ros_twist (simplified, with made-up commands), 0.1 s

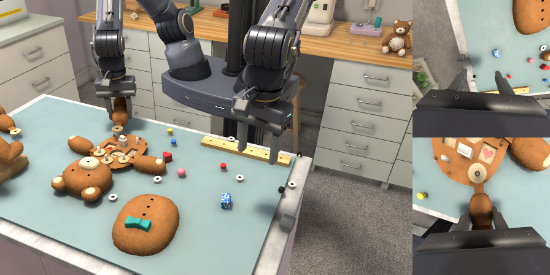R 451 -138 66, 0 0 -100, 59 -81 0, 45. L 558 360 184, 0 0 -100, -11 -99 0, 63. Base. Camera 1127 583 625, -71 -43 -56, -52 85 0

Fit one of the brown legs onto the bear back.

right_twist: {linear: {x: 0.003, y: 0.007, z: -0.028}, angular: {x: 0.00, y: 0.00, z: 0.00}}
right_gripper: {position: 0.036}
left_twist: {linear: {x: 0.000, y: 0.000, z: 0.000}, angular: {x: 0.00, y: 0.00, z: 0.00}}
left_gripper: {position: 0.063}
cmd_vel: {linear: {x: 0.000, y: 0.000}, angular: {z: 0.00}}
